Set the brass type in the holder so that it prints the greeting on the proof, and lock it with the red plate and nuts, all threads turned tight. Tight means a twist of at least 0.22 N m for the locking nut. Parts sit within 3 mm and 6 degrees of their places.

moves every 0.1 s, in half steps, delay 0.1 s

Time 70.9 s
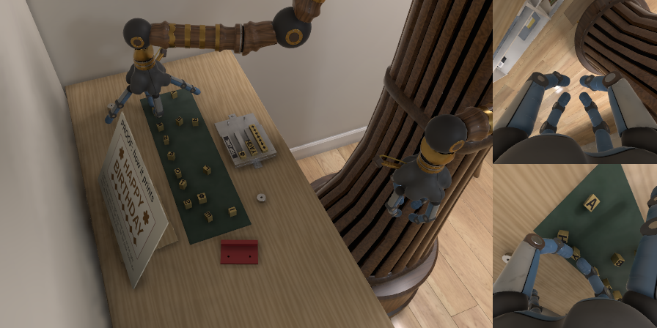C552 R428751505500600500544500410017t500482663i646500657m500518663r354500657e532680513 L605743407500600500458500591034t500527679i527500679m500473678r473500679e702658444

Rt500505500m500495500
Rt500505500m500494500
Rt500502498i499500501m500496497r501500501
Rt500506494i493500506m500489491r506500505
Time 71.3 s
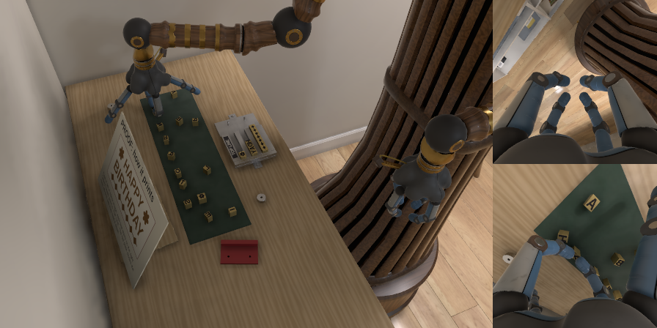C552 R428750505500600500544500410010t500485664i646500657m500515665r354500657e532680513 L605743407500600500458500591034t500527679i527500679m500473678r473500679e702658444

Rt500510490m500483485r507500506
R501500501t500512490i492500506m500482485r508500506
R501496501i492500506m500481485r508500506
R501478501i492500506r508500506
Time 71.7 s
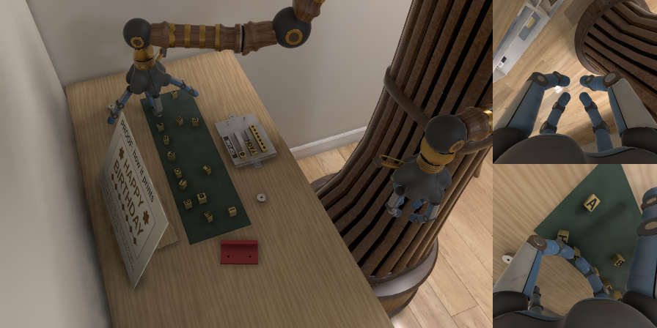C552 R428751505500600500544500410011t500485663i637500665m500515664r363500665e532680513 L605743407500600500458500591034t500527679i527500679m500473678r473500679e702658444

R506456497500504500500i492500505r508500505
R527446482500518500500i492500505r508500505
R555448466500536500500i492500505r508500505
R581466452500554500500i492500505r508500505
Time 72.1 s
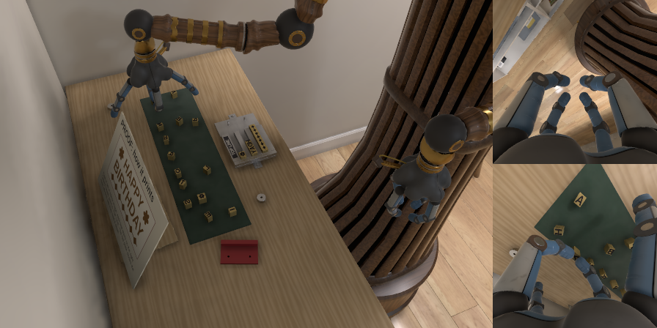C552 R432742502499600500535500406011t500485663i628500670m500515664r372500670e535681512 L605743407500600500458500591034t500527679i527500679m500473678r473500679e702658444

R598486440500566497500i491500505r509500505
R603498437500570497500
R602500439499570499500i495500502r505500502
R601502440499568499500i496500502r504500502
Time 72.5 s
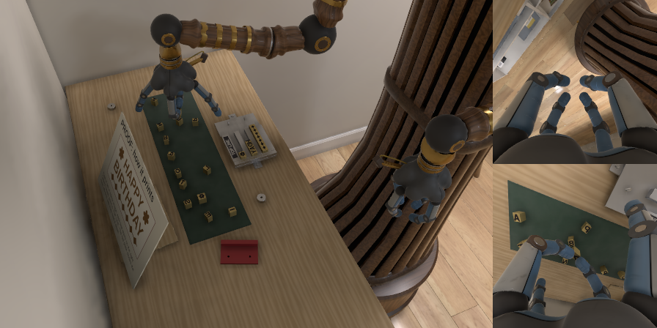C552 R455739488498600500480500402011t500485663i619500676m500515664r381500676e555688515 L606743407500600500458500591034t500527679i527500679m500473678r473500679e702658444

R596502442500566497500
R596500442498564496500
R596500442497566497500
R596500442499566499500
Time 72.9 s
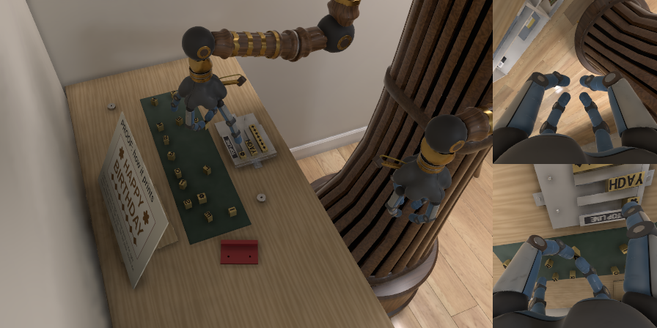C552 R476739475499600500435500424011t500485663i616500677m500515664r384500677e567690521 L605743407500600500458500591034t500527679i527500679m500473678r473500679e702658444

R595502443499564499500
R588508448499558499500
R570524459497546497500
R547534472497532497500
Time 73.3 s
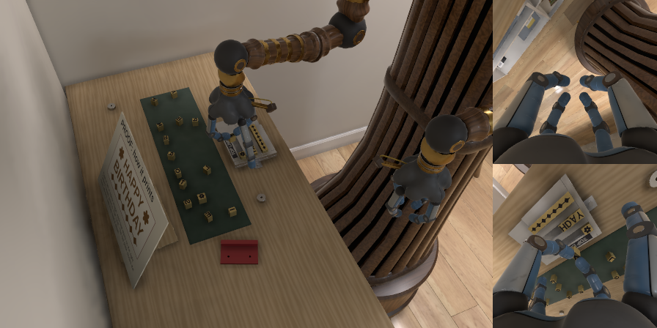C552 R494741464499600501409499458011t500485663i616500677m500515664r384500677e575690527 L606743407500600500458500591034t500527679i527500679m500473678r473500679e702658444

R522532488
R507522498
R501510501
R501502501500500500500
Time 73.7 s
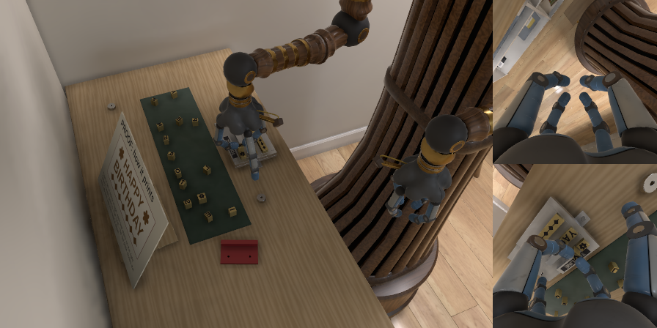C552 R497746462500600500407500464011t500485663i616500677m500515664r384500677e576690528 L605743407500600500458500591034t500527679i527500679m500473678r473500679e702658444

hold
hold
Ri504500497r496500497
hold
Ri505500497r495500497
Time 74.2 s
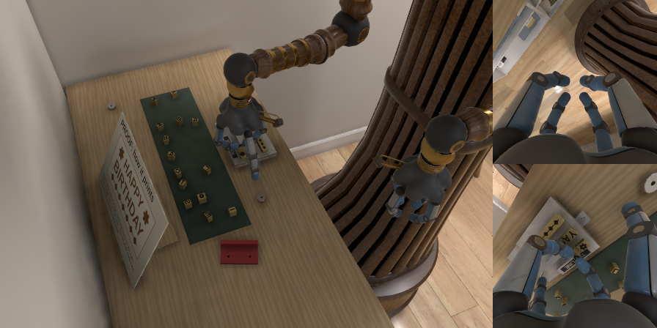C552 R497746462500600500407500464011t500485663i617500676m500515664r383500676e576690528 L606743407500600500458500591034t500527679i527500679m500473678r473500679e702658444

Ri507500496r493500496
Ri508500495r492500495
Ri507500496r493500496
Ri507500495r493500495
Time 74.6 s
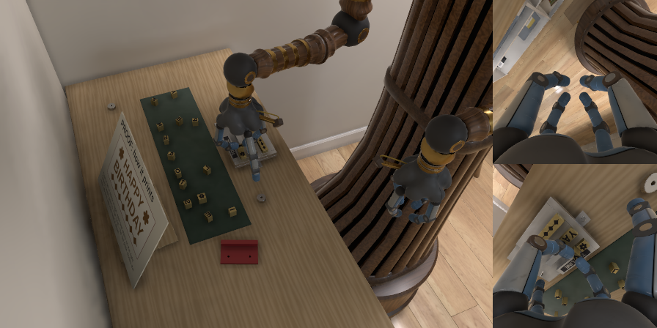C552 R497746462500600500407500464011t500485663i625500671m500515664r375500671e576690528 L606743407500600500458500591034t500527679i527500679m500473678r473500679e702658444

Ri507500495r493500495
hold
hold
R499502499
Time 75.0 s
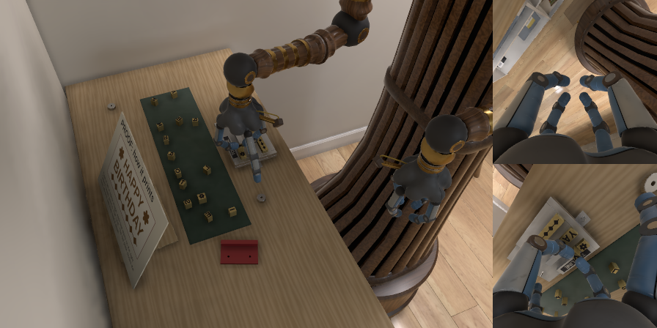C552 R497746462500600500407500464011t500485663i632500667m500515664r368500667e576690528 L606743407500600500458500591034t500527679i527500679m500473678r473500679e702658444

R500506497
R500506497
R501502499
hold
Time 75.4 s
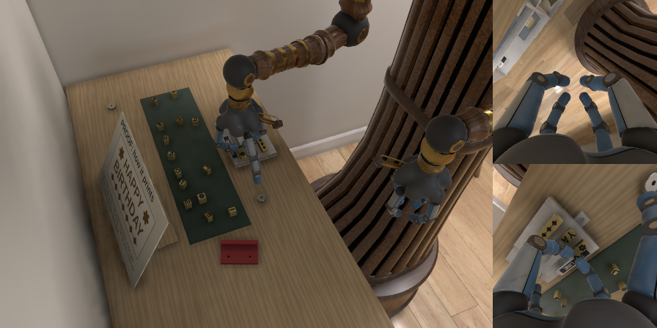C552 R497747461500600500407500464011t500485663i633500666m500515664r367500666e576690528 L606743407500600500458500591034t500527679i527500679m500473678r473500679e702658444

R501498501
R501500501
R501506501
R501512499
R503510497
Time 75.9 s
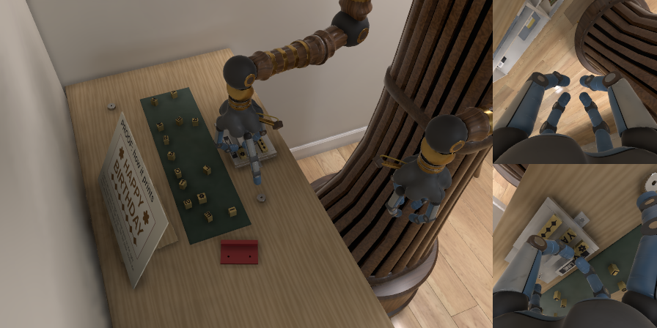C552 R497748461500600500407500464011t500485663i633500666m500515664r367500666e576690528 L606743407500600500458500591034t500527679i527500679m500473678r473500679e702658444

R504504496
R503500497
hold
hold
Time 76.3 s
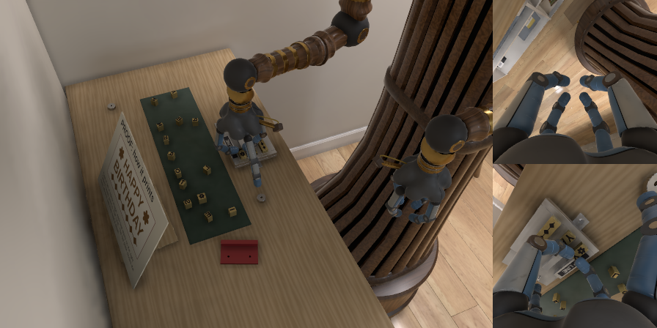C552 R497749461500600500407500464011t500485663i633500666m500515664r367500666e576690528 L605743407500600500458500591034t500527679i527500679m500473678r473500679e702658444

Rt500506495i504500497m500490493r496500497
Rt500499500i500501500m500499500r500501500
Ri499500500m500501500r501500500
Rt500498500i498500501m500502500r502500501
Rt500497500m500503500
Rm500503500
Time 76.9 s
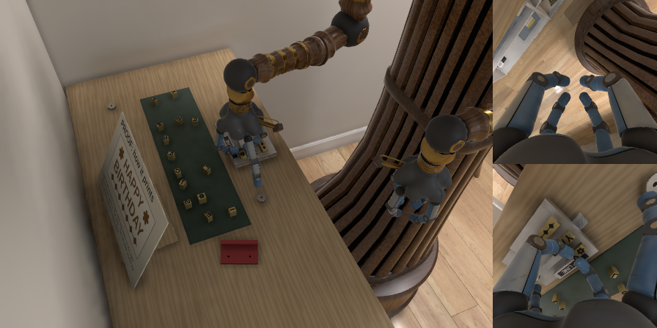C552 R497749460500600500407500464012t500484663i633500665m499516664r367501665e576690527 L606743407500600500458500591034t500527679i527500679m500473678r473500679e702658444

Rt500497501
Rt500497501
R501494501
R501480501
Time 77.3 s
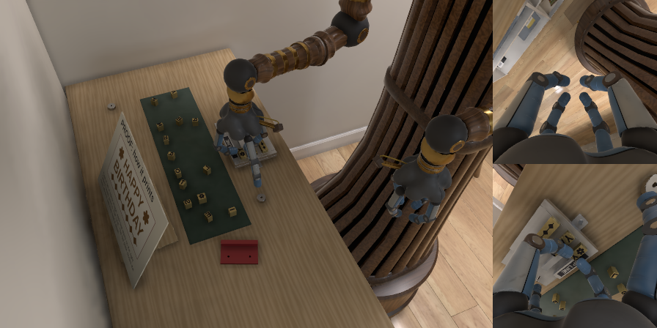C552 R497749460500600500407500464018t500481663i633500666m499519664r367501666e576690527 L606743407500600500458500591034t500527679i527500679m500473678r473500679e702658444

R491468510500502500500t500500501i503500499m500501500r497500499
R472458528500506500500t500501500i504500498m500500499r496500498
R449464551500512500500t500502500i508500495r492499495
R424480571500518500500i505500497r495499497
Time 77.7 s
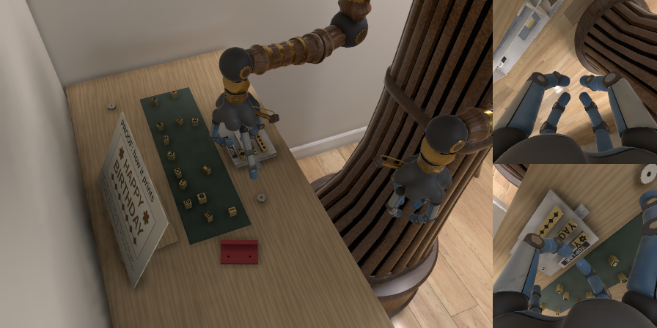C552 R491741466499600500405499468018t500481663i637500663m499519663r363500663e574690526 L606743407500600500458500591034t500527679i527500679m500473678r473500679e702658444

R413494583500520500500i504500498m501500500r496500498
R411500589500522500500i503500498r497500498
R412500585501522501500i504500497r496500497
R417500582501520501500i504500497r496500497
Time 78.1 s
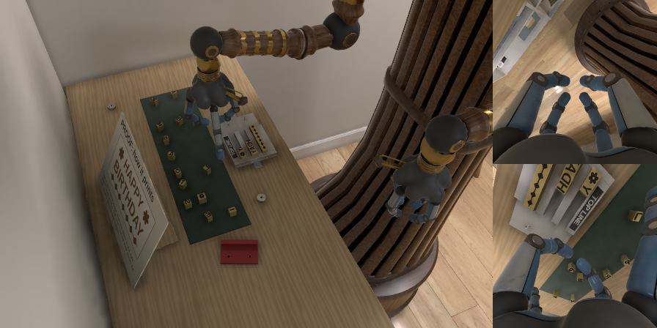C552 R471741485500600499401500484017t500482663i643500660m500519663r357500660e567690522 L605743407500600500458500591034t500527679i527500679m500473678r473500679e702658444

R435506565501516501500
R461516540501510501500
R481516518
R495506506
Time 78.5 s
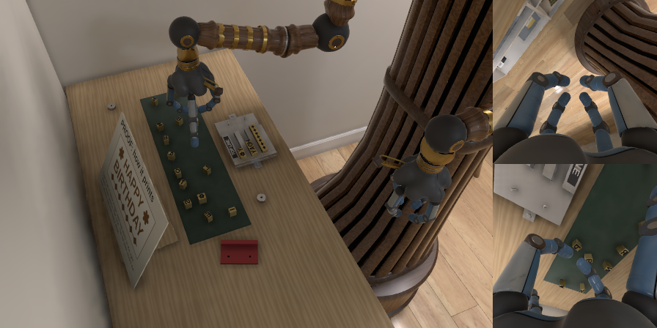C552 R461743494501600499400501492017t500482663i646500657m500519663r354500658e561689520 L605743407500600500458500591034t500527679i527500679m500473678r473500679e702658444

hold
R503498500
hold
R503508497
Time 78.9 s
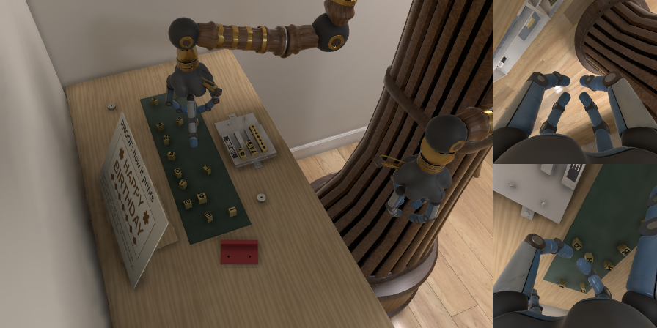C552 R461744495500600500400500492017t500482663i646500658m500519663r354500658e561689520 L605743407500600500458500591034t500527679i527500679m500473678r473500679e702658444

R504524490
R505532488
R505528494
R504518498
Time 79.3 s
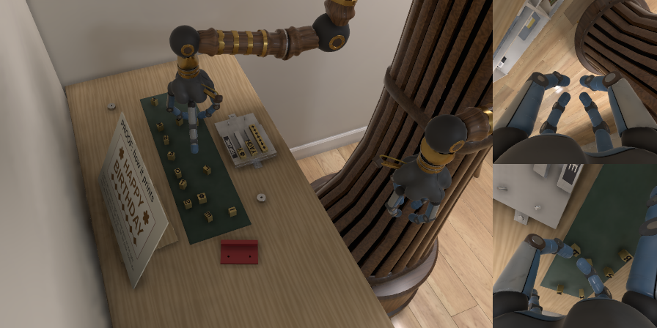C552 R461749493500600500400500492017t500482663i646500658m500519663r354500658e561689520 L605743407500600500458500591034t500527679i527500679m500473678r473500679e702658444

hold
hold
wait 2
Rt500503500m500497500
Rt500505500m500495500
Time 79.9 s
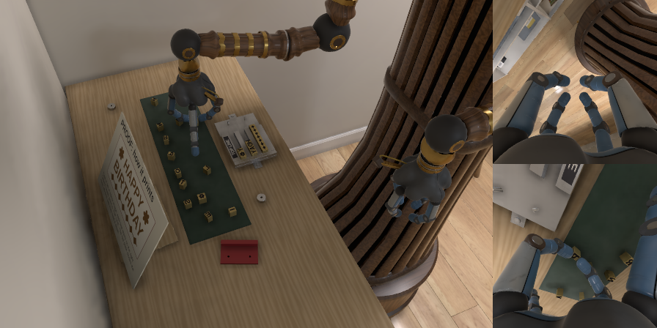C552 R462751493500600500400500492017t500482663i646500658m500519663r354500658e562689520 L605743407500600500458500591034t500527679i527500679m500473678r473500679e702658444

R501500501t500505500m500495500
Rt500505500m500495500
Rt500503498i499500501m500496497
Rt500507494i495500504m500489491r505500504
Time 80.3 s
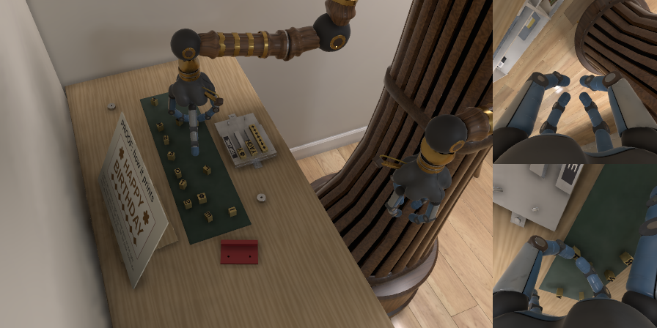C552 R462750493500600500400500492010t500486665i646500658m500516665r354500658e562689520 L605743407500600500458500591034t500527679i527500679m500473678r473500679e702658444

Rt500511490i493500506m500482485r507500506
Rt500512490i492500506m500481485r508500506
R500496500i492500506r508500506
R501478501i492500506r508500506
